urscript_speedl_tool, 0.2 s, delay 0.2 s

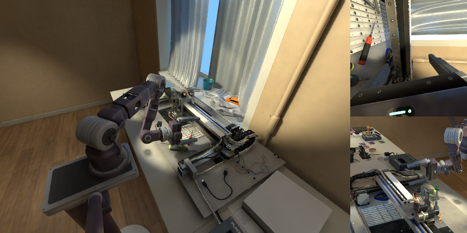R 106 491 574, 91 16 38, 6 -96 26, 110. Camera 613, 0 58 81, 100 0 0

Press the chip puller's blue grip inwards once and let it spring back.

halt
